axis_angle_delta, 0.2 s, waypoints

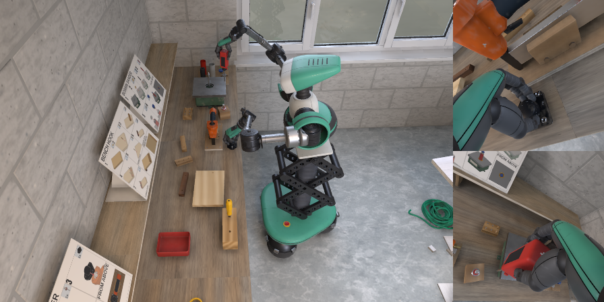R 459 -412 1214, 0 -1 -100, 95 -31 1, 35, tips 19 21 124, 21 72 126, 4 71 125, -13 67 121, -28 68 109. L 432 -106 805, 0 -1 -100, -99 -13 0, 25, tips 15 -26 124, 23 -63 124, 6 -68 125, -10 -43 56, -22 -42 51. Base. Camera 475 1514 2256, 0 -73 -69, -100 3 -3

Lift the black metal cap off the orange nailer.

right position: 0.0 0.0 0.1; gripper: 2.1; thumb: 0.1 4.1 -1.6; index: -0.1 -2.4 -0.7; middle: 0.0 -1.2 -0.4; ring: 0.1 -0.5 -0.2; little: 0.0 0.0 0.0
left position: -0.1 0.0 0.0; rotation: -0.85 -0.34 -0.40 0.1; gripper: 1.0; thumb: 0.0 -2.8 -1.0; index: -0.1 0.9 -0.3; middle: 0.0 1.7 -0.7; ring: 0.0 0.0 0.0; little: 0.0 0.0 0.0
base: 0.0 0.0 0.0
